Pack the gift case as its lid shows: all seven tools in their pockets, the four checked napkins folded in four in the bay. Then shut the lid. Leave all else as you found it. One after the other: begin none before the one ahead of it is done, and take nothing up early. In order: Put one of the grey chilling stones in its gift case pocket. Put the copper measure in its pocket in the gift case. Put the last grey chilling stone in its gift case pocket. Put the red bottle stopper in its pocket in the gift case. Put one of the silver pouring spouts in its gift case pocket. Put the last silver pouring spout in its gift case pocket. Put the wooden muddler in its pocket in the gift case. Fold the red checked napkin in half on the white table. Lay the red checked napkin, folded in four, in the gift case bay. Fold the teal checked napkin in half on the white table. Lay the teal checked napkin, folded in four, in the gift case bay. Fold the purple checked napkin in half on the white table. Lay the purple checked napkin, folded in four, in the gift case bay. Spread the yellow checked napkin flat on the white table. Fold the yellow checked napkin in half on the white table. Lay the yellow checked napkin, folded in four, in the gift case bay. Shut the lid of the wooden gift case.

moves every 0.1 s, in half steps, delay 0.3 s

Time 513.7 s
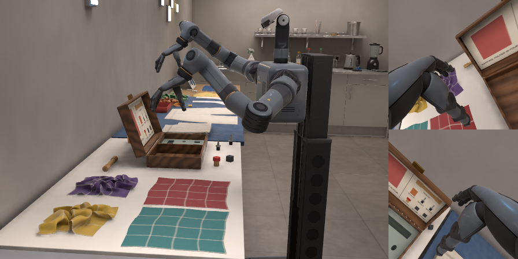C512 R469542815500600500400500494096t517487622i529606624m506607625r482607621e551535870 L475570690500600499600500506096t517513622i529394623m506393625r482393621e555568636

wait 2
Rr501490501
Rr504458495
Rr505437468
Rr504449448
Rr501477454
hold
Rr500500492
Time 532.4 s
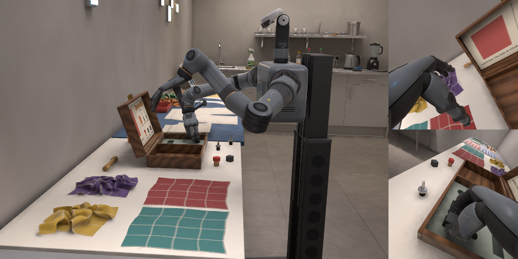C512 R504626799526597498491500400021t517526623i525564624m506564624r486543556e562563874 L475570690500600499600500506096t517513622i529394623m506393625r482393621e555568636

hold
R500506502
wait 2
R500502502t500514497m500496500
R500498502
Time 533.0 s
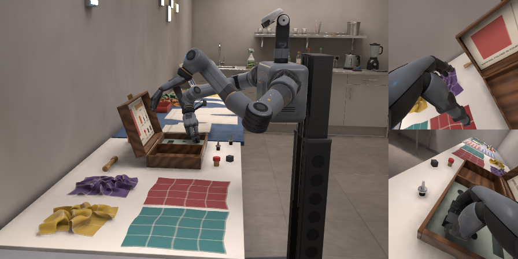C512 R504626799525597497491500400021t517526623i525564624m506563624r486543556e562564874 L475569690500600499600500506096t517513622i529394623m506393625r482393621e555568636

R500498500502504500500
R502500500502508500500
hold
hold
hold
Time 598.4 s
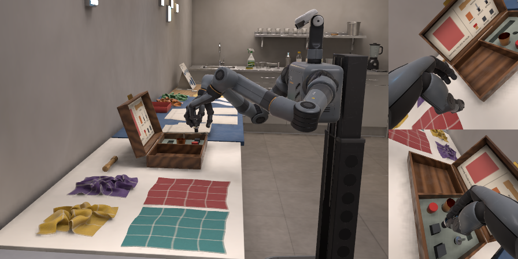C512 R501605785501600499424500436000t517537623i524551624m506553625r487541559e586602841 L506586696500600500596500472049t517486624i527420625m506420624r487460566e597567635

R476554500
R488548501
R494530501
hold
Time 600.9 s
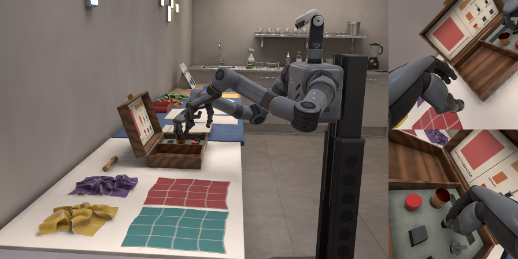C512 R487622787499600499419499442000t516537622i524551624m506553625r487542558e582602836 L506586696500600500596500472049t517486624i527420625m506420624r487460566e597567635

R502504498
R502496498
R500496500
Rt501504500i500499500m500495498
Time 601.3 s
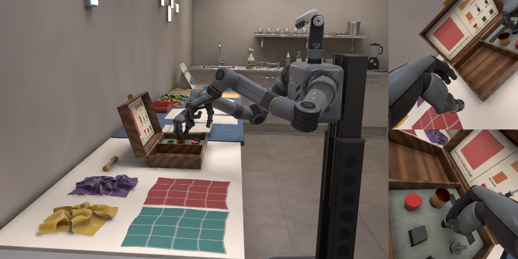C512 R487622787500600499419499442000t516537622i524550624m506554625r487542558e582602836 L506586696500600500596500472049t517486624i527420625m506420624r487460566e597567635

R500500500r500500501
R500502500
R500504500
R500504500
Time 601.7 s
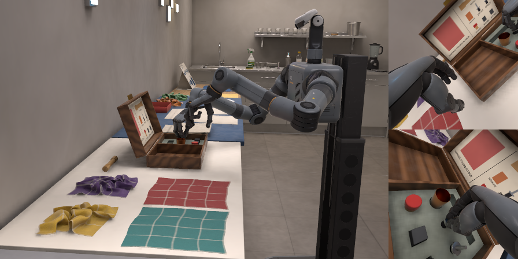C512 R487621786500600499419500442000t516537623i524551624m506553625r487542558e582601836 L506586696500600500596500472049t517486624i527420625m506420624r487460566e597567635

hold
R500502500
hold
Rt500505498i500498499
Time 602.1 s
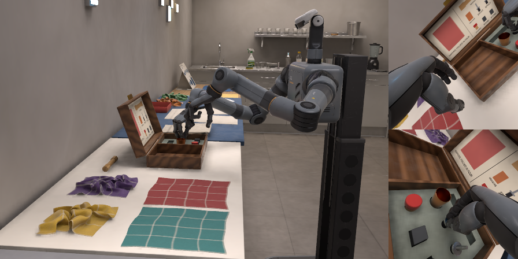C512 R487622786500600499419500442000t517537624i524551624m506553625r487542559e582602836 L506586696500600500596500472049t517486624i527420625m506420624r487460566e597567635

hold
R500502500m500495497r500500499
R500504500
R500506500
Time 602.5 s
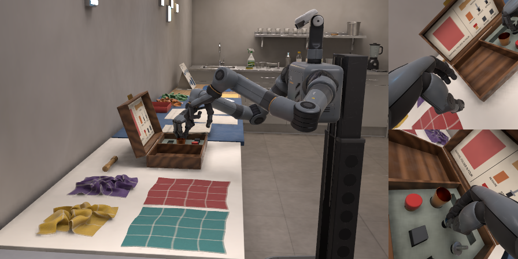C512 R487622786500600499419500442000t517537623i524551624m506553625r487542559e582602836 L506586696500600500596500472049t517486624i527420625m506420624r487460566e597567635

R500506500
hold
hold
Rt500504499i500499500m500497499
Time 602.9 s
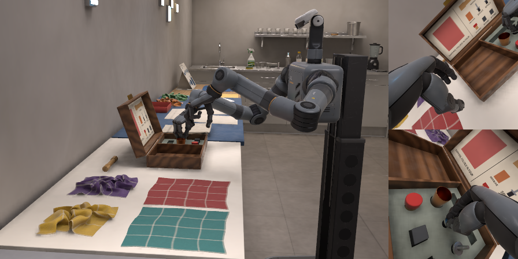C512 R487623786500600499419500442000t517537623i524550624m506553624r487542558e582602836 L506586696500600500596500472049t517486624i527420625m506420624r487460566e597567635

Rt500501500m500499500
Rt500499500i500501500m500501500
R500502500t500499500
Rt500498500i500503500m500502500
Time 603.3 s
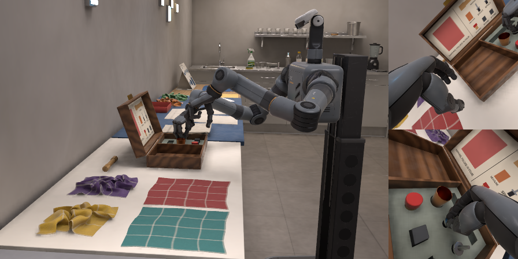C512 R487623786500600499419500442000t517537623i524551624m506553625r487542558e583602836 L506586696500600500596500472049t517486624i527420625m506420624r487460566e597567635

Rt500497500i500503500m500503500
Rt500494500i501509500m500508500r500499501
Rt500491500i501514500m500512499r500499505
Rt500494500i501511501m500509500r500498506
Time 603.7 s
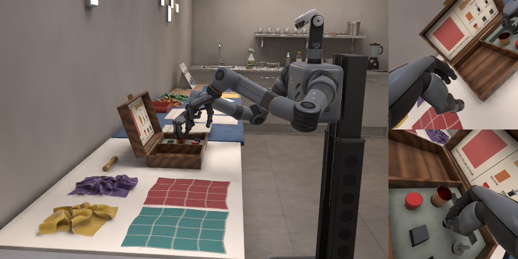C512 R487624786500600499419500442002t517535623i524552624m506555625r487542558e583602836 L506586696500600500596500472049t517486624i527420625m506420624r487460566e597567635

Rt500498500r500499506
Rr500499504
hold
hold
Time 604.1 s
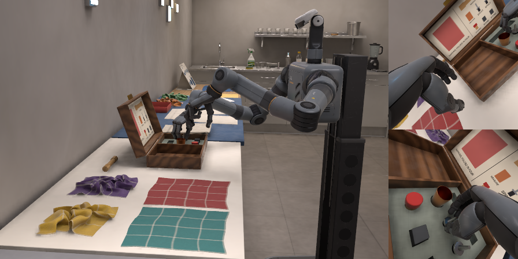C512 R487624786500600499419500442022t517527623i525565625m506566624r487540564e583602836 L506586696500600500596500472049t517486624i527420625m506420624r487460566e597567635

R500482500i500501500r500500501
R502462500t500499500m500501500
R502442500e483490496
R502434504500502500500t500497500i500502500m500503500
R509428509i500502500
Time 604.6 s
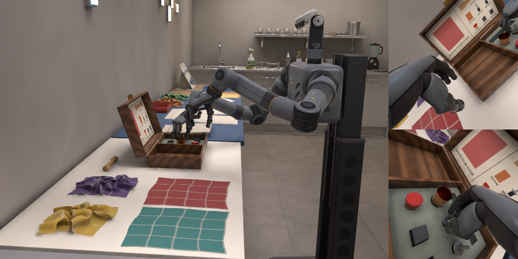C512 R487623786500600499419500442022t517528623i525566625m506566625r487540566e582602836 L506586696500600500596500472049t517486624i527420625m506420624r487460566e597567635

R518430516i500502500
R524432522502502498500t500496500i500504500m500503500
R529436525500504498500t500498500i500502500m500502500
R528442523500504500500t500495500i500505500m500504500
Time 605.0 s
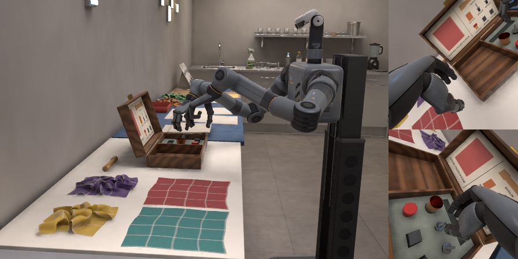C512 R488607787500600499418499442027t517525623i525568625m506569625r487540567e579598837 L506586696500600501596500472049t517486624i527420625m506420624r487460566e597567635

R526450522t500498500i500502500m500502500
R518460516500502500500t500496500i500504500m500504500
R513472513
R507484507m500502500
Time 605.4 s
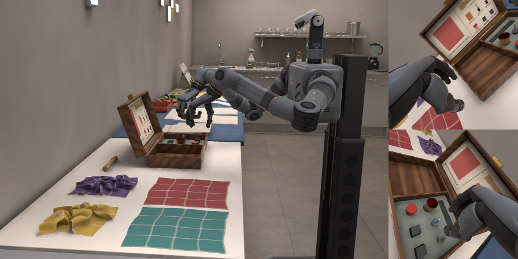C512 R494594792500600500417499444034t517521623i526572625m506572625r487540567e578596841 L506586696500600500596500472049t517486624i527420625m506420624r487460566e597567635

hold
hold
hold
B500500501
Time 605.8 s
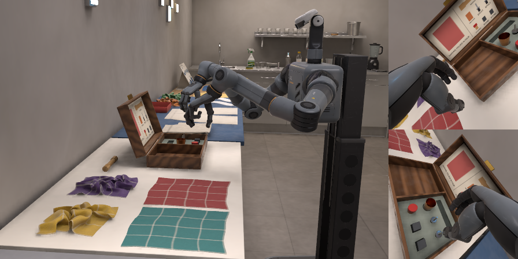C512 R496588795500600500417499445040t517519623i526575625m506575625r487540567e578595842 L506586696500600500596500472049t517486624i527420625m506420624r487460566e597567635

B501500507
B502500515
B503500525
R500500496 L500502496 B504500532
L502500496 B505500540
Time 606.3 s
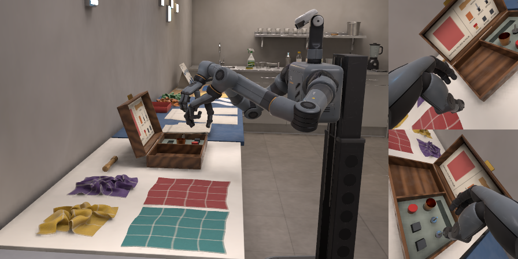C512 R496589793500600500417500444040t517518623i526575625m506575625r487540567e576595840 L506586695500600500596500473049t517486624i527420625m506420624r487460566e599567634

B506500546
R500500498 B507500553
B508500558
L500500498 B508501564
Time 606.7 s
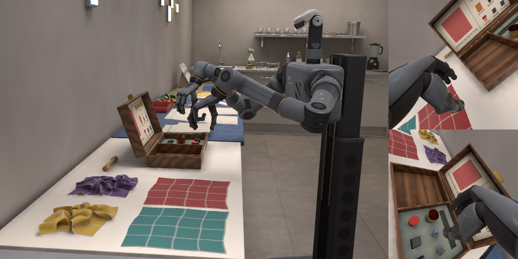C512 R491589780500600500422500437040t517518623i526575625m506575625r487540567e568595834 L510586683500600500598500481049t517486624i527420625m506420624r487460566e607567631

B509501569
L502500498 B510501574
R502498498 B510501578
B510501581
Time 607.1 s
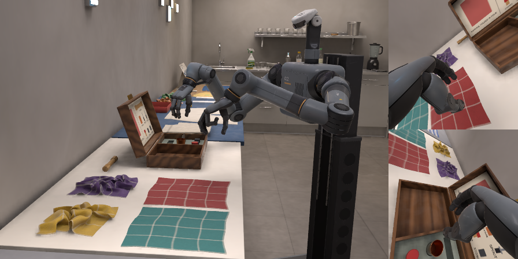C512 R486589749500600500436500423040t517518623i526575625m506575625r487540567e548595815 L523586657500600500600500500049t517486624i527420625m506420624r487460566e631567625

B511501583
R502500500 B511501584
L502500500 B511501585
B511501585
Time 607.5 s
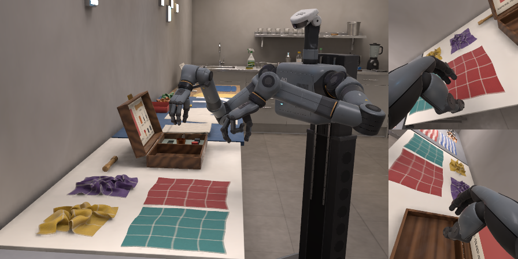C512 R487589711500600500455500410040t517518623i526575625m506575625r487540567e532595789 L545586630500600501597500523049t517486624i527420625m506420624r487460566e658567624

B511501584
B510501583
B510501580
B510501576
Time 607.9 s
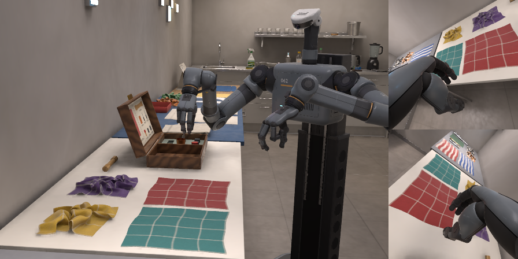C512 R496589677500600500476500403040t517518623i526575625m506575625r487540567e524595767 L571586611500600501590500544049t517486624i527420625m506420624r487460566e679566629

B510501573
B509501568
B508501564
L498498502 B507501557
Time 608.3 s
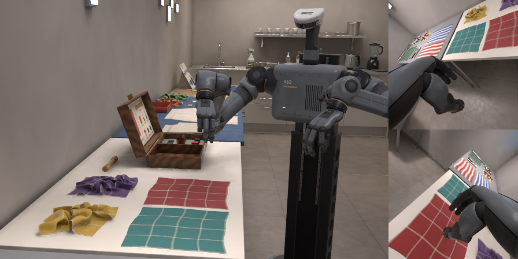C512 R518589639500600500503500400040t517518623i526575625m506575625r487540567e521595730 L607586595500600501575500566049t517486624i527420625m506420624r487460566e709566643

R498498502 L498498502 B507501551
B506501544
R496500502 B505501538
L498500500 B503501530
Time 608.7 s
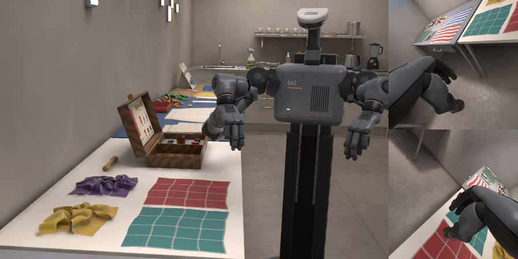C512 R538589617500600500521500402040t517518623i526575625m506575625r487540567e524595708 L633586590500600501561500579049t517486624i527420625m506420624r487460566e724567655

B503501522
L498498502 B502501514
R496500502 L496498500 B501501507
B503501502
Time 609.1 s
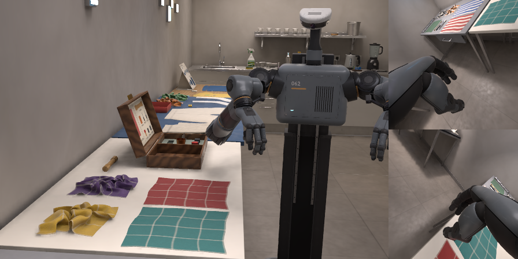C512 R551589606500600500531500405040t517518623i526575625m506575625r487540567e527595696 L648586589499600501553500585049t517486624i527420625m506420624r487460566e731567663

B510501500
B520501499
R501504494502500500500 B530500497
B538500494
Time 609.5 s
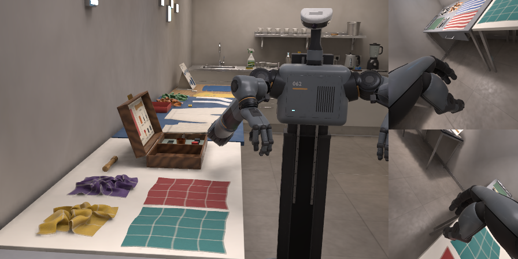C512 R553588604500600500533499406040t517518623i526575625m506575625r487540567e527595693 L651586589500600500551500586049t517486624i527420625m506420624r487460566e732567662

B545500494
B552500495
B558500495
B563499495
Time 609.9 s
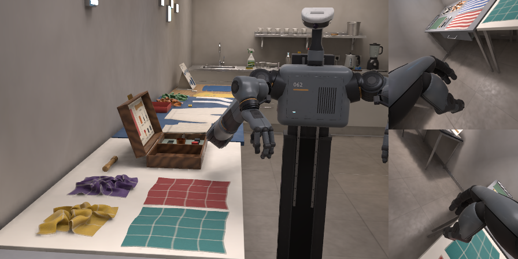C512 R552588592500600500534500406040t517518623i526575625m506575625r487540567e525595682 L650586578499600500550500587049t517486624i527420625m506420624r487460566e730567653

B566499496
B568499497
B569499498
B569499498
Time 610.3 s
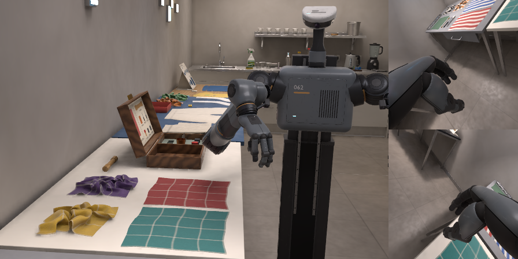C512 R546589565500600500533500406040t517518623i526575625m506575625r487540567e520595652 L644586550500600500551500586049t517486624i527420625m506420624r487460566e724567621

B567499499
B564499500
B559499501
B555499501
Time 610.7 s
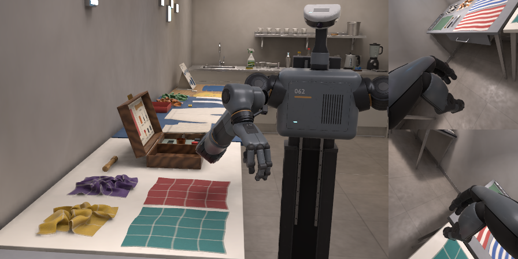C512 R540589536500600500533500406040t517518623i526575625m506575625r487540567e514595623 L638586521500600500551500586049t517486624i527420625m506420624r487460566e719567591

B548499502
B541500502
B532500502
B524500501
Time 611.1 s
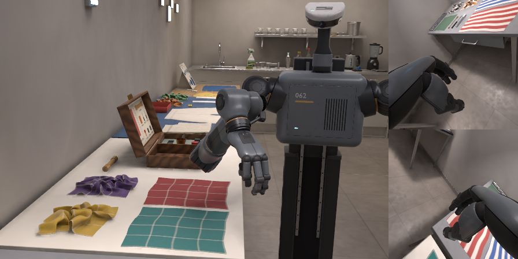C512 R535589512500600500533500406040t517518623i526575625m506575625r487540567e509595600 L633586496500600501551500586049t517486624i527420625m506420624r487460566e714567568

B514500500
B505500500
B501500496
B501500490
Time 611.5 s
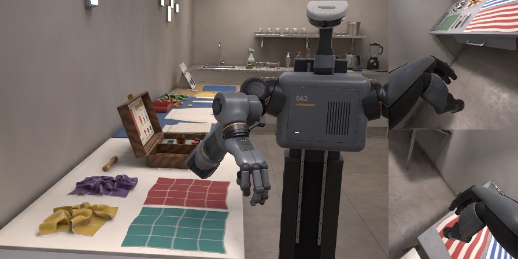C512 R533589500500600501533500406040t517518623i526575625m506575625r487540567e508595590 L631586484500600501551500586049t517486624i527420625m506420624r487460566e712567559

B502499481
R498502496 B503499474
R496502498 L496502498 B505499467
L496500500 B506499461
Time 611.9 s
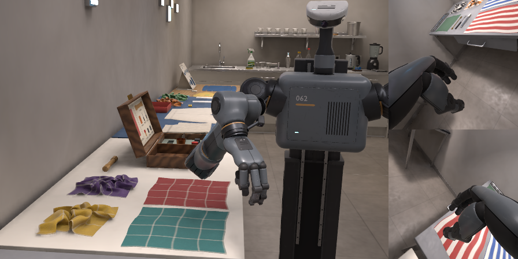C512 R531588500500600500531500405040t517518623i526575625m506575625r487540567e506595591 L629586483499600500552500585049t517486624i527420625m506420624r487460566e710567554

B506499455
B507499450
B508499445
R498500500 L498500500 B508499439
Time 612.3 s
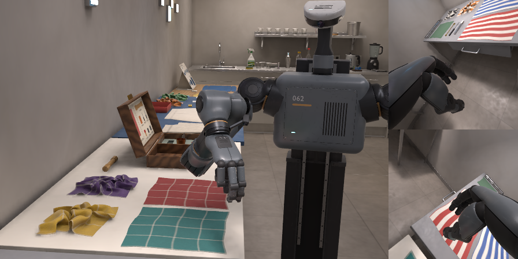C512 R519589505500600500523500403040t517518623i526575625m506575625r487540567e503595598 L615586480500600500560500580049t517486624i527420625m506420624r487460566e703567545

B509499434
R498500502 B510499430
R498500502 B510499427
R498500502500502500500 L498500500 B510499423
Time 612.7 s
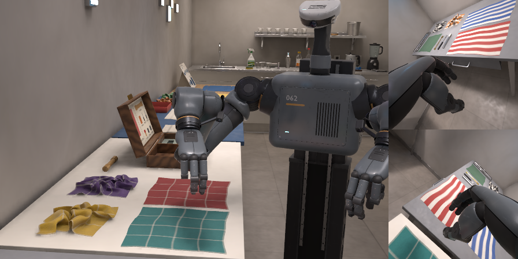C512 R495589521500600500504500400040t517518623i526575625m506575625r487540567e496595617 L584586478500600501574500568049t517486624i527420625m506420624r487460566e681567522

B511499420
B511498418
B511498416
B512498415
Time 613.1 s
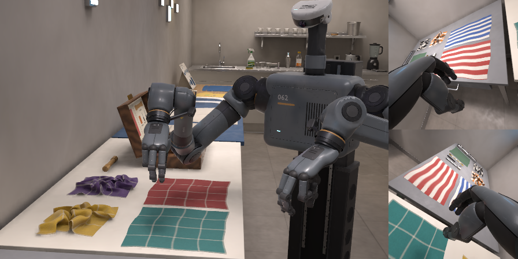C512 R471589545500600500481500402040t517518623i526575625m506575625r487540567e494595639 L549586483500600501587500549049t517486624i527420625m506420624r487460566e652567504

B512498416
B511498416
L500500500500502500500 B511498417
L502498502 B511498418
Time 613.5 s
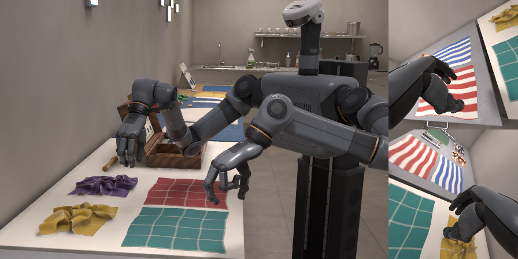C512 R454589573500600500460500409040t517518623i526575625m506575625r487540567e497595657 L515586496500600501596500529049t517486624i527420625m506420624r487460566e625567495

B511498420
B510498422
B510498425
B510498429
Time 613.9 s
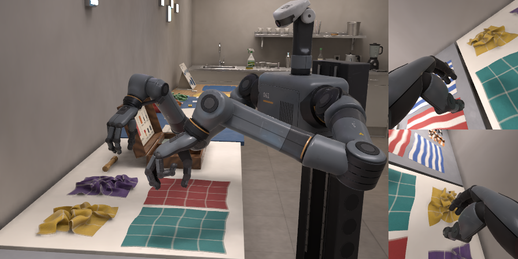C512 R442589609500600500438500422040t517518623i526575625m506575625r487540567e504595679 L482586518500600501600500503049t517486624i527420625m506420624r487460566e588567490

B509498433
B508498438
B507498442
R502498498 B506498448
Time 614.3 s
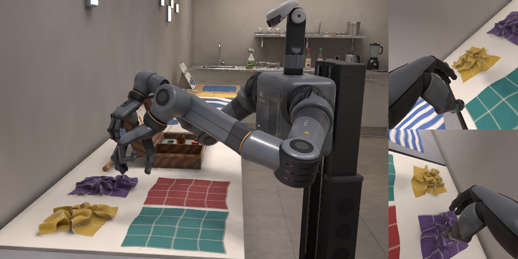C512 R440589643500600500422500438040t517518623i526575625m506575625r487540567e516595697 L458586546500600500598500480049t517486624i527420625m506420624r487460566e555567494

L502500498 B506498453
B505498459
B504499466
R500500498 B503499473
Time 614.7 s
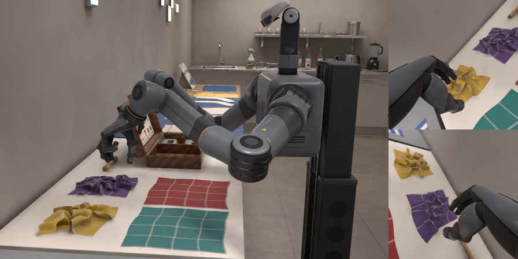C512 R443589671500600500411500454040t517518623i526575625m506575625r487540567e530595711 L443586573501600500592500462049t517486624i527420625m506420624r487460566e526567504

L502498498500498500500 B502499478
R500500498500498500500 B501499484
R500500498 L502500498 B501499491
hold
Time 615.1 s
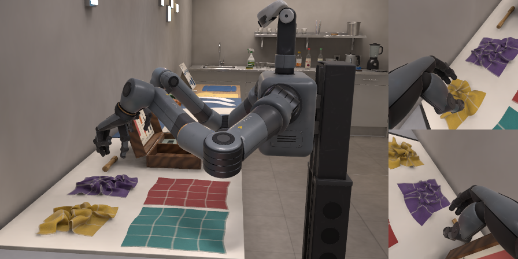C512 R447589685500600500407500462040t517518623i526575625m506575625r487540567e536595716 L437586586501600500588500453049t517486624i527420625m506420624r487460566e515567510

L500500498
hold
hold
hold
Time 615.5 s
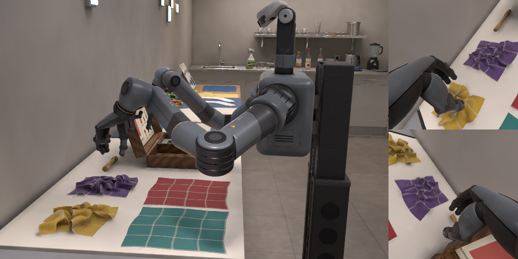C512 R448589688500600499407500464040t517518623i526575625m506575625r487540567e538595716 L436586589501600500588499452049t517486624i527420625m506420624r487460566e513567511

hold
B500500500
hold
hold
hold
